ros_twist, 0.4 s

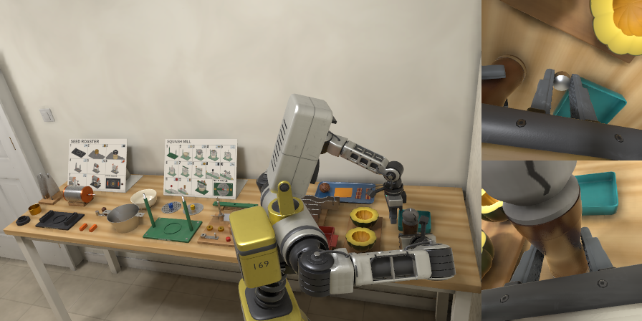R 512 136 70, 23 87 -43, 97 -26 0, 47. L 499 230 89, 0 0 -100, 32 95 0, 21. Base. Camera -162 -960 1080, 9 89 -45, 97 -18 -16

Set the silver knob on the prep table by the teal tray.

right_twist: {linear: {x: 0.000, y: 0.000, z: 0.000}, angular: {x: 0.00, y: 0.00, z: 0.00}}
right_gripper: {position: 0.037}
left_twist: {linear: {x: -0.001, y: 0.004, z: -0.114}, angular: {x: 0.00, y: 0.00, z: -1.16}}
left_gripper: {position: 0.000}
cmd_vel: {linear: {x: 0.000, y: 0.000}, angular: {z: 0.000}}
